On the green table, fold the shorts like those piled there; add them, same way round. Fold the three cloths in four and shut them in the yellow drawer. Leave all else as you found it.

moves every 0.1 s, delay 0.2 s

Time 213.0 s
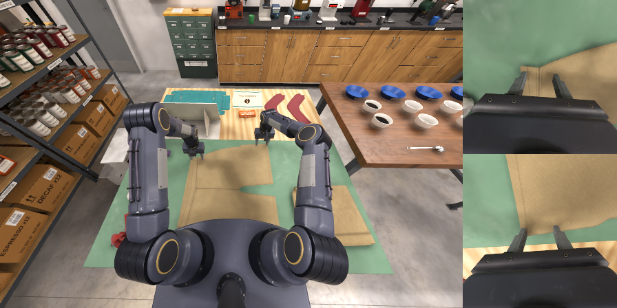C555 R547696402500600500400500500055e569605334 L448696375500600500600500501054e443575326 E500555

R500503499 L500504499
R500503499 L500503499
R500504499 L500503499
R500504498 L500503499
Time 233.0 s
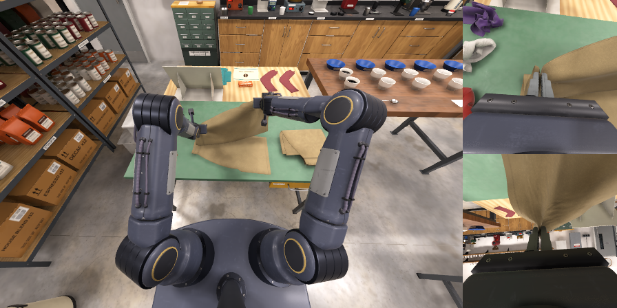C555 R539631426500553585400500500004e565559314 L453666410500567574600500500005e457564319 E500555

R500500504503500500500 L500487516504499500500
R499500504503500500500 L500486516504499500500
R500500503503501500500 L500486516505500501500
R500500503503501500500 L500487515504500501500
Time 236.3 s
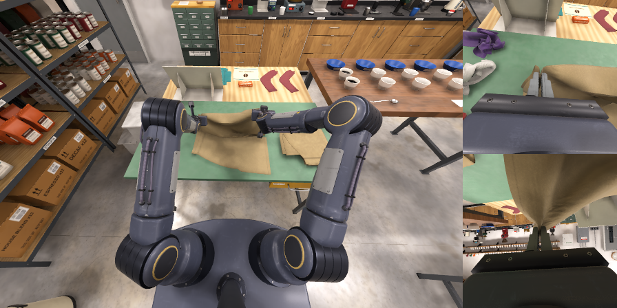C555 R540643419508544589400500509004e571566318 L452660424500556583600500500005e457569322 E500555

R500515480499503500500 L500508488
R499515481499503500500 L500508489
R499515481499502500500 L500508489
R500515481499502500500 L499508488
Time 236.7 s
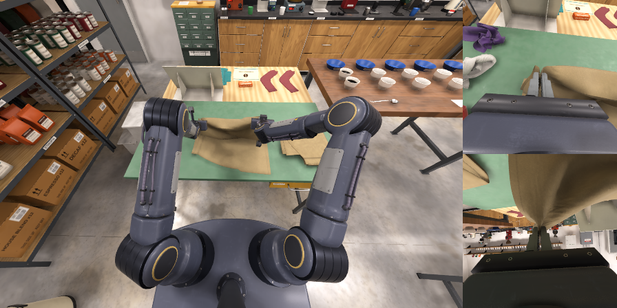C555 R540651409512546588401500513004e572568319 L452664418500555583600500500005e459569322 E500555

R500515481499503500500 L499507488
R500515480 L500508489e507504501
R500515481 L500508490
R501515481499501500500 L500508490
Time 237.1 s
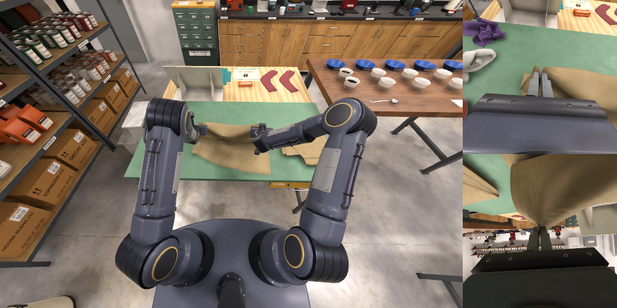C555 R540657402514547587401500516004e572569320 L452668414500555583600500500005e460569322 E500555

R500515480 L500507490
R499515480 L500507489
R500516480499500500500 L500508489
R500515481 L499508490
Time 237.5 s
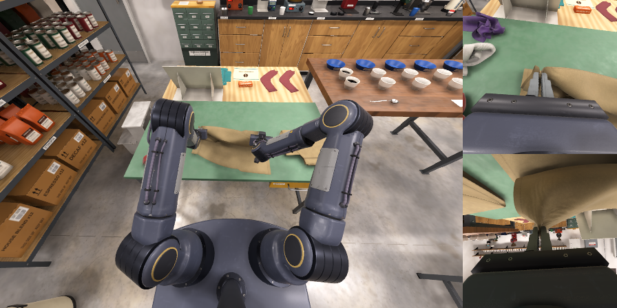C555 R540664394515548586401500517004e572572322 L452671410500556583600500500005e462571323 E500555

R500515480 L499508490
R500515480499500500500 L499508490
R500515480 L500508490
R500515480 L500508489
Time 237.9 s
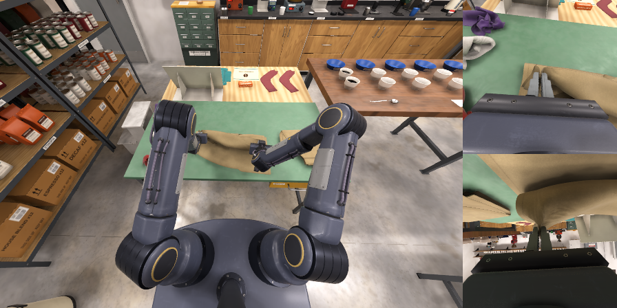C555 R540672385515549586401500517004e572577324 L452676406500555583600500500005e463573324 E500555

R500514480e502515507 L500508490
R500513480 L500508491
R499514480 L500509490
R500514480 L499510489
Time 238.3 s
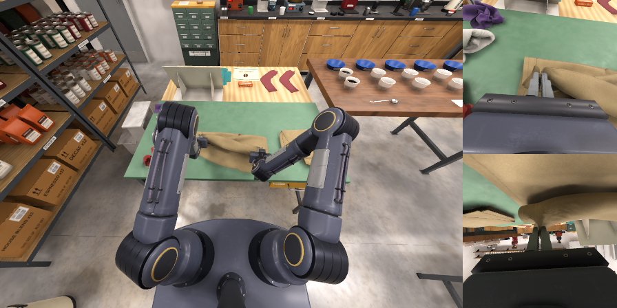C555 R541678377515550586401500517004e572581327 L452679402500555583600500500005e464574325 E500555

R500514480 L499509490
R500514479 L500509491
R500513481 L500509491
R500508488 L500505494
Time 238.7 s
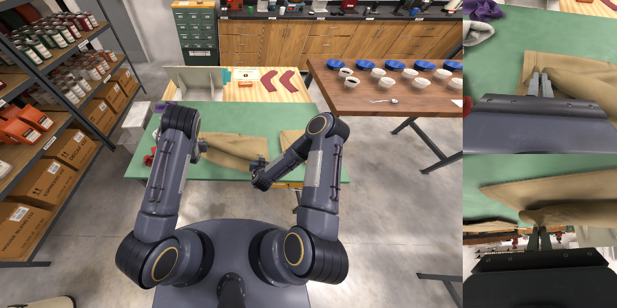C555 R540685369515550586401501517004e571588330 L452684398500555583600500500005e465577326 E500555

L499501497
hold
R500499499
hold
hold
